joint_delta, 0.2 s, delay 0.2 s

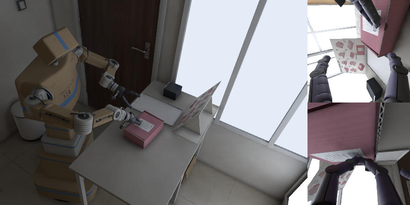R joints 94 19 -106 86 -31 -11 15, 556 -19 88, 48 54 -70, -75 66 0, 0, tips 0 -6 144, 0 4 145. L joints 59 25 -76 122 7 -83 60, 507 64 179, 89 -23 -38, -35 17 -92, 126, tips 0 75 146, 0 -74 147. Torso joints 421. Base. Camera 691 -1168 1297, -3 75 -66, 99 13 10

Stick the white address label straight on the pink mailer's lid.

R523505513511471511516500t500527481i500460466 L500500500501500499500500t500500500i500500500 B500500500
